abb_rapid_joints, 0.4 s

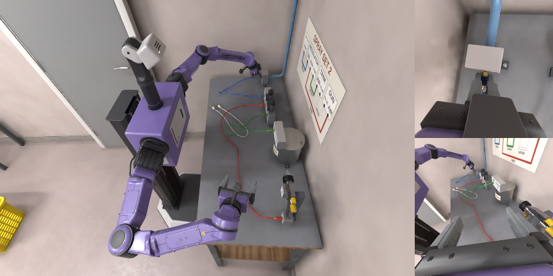R joints 149 97 43 111 121 86 -94, 433 -287 331, 17 89 -42, 99 -16 5, 94. L joints 102 77 49 59 -68 -46 -4, 509 725 59, 38 27 -89, 7 -96 -26, 14. Torso joints 734. Base. Camera 460 -667 1080, -19 60 -77, 98 15 -12
T_ROB_R: MoveAbsJ [148.8,97.2,43.0,111.2,121.4,85.7,-93.5], vmax, fine, tool0;
T_ROB_R: g_MoveTo 94.0;
T_ROB_L: MoveAbsJ [102.0,77.3,48.7,59.3,-68.5,-46.3,-4.0], vmax, fine, tool0;
T_ROB_L: g_MoveTo 14.2;
Set_torso [734.1];
Set_base [0.0,0.0,0.0];

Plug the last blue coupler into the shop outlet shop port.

T_ROB_R: MoveAbsJ [148.7,96.2,42.4,110.7,122.2,85.0,-93.7], vmax, fine, tool0;
T_ROB_L: MoveAbsJ [99.2,73.7,49.2,54.9,-64.3,-44.9,-6.7], vmax, fine, tool0;
T_ROB_L: g_MoveTo 0.0;
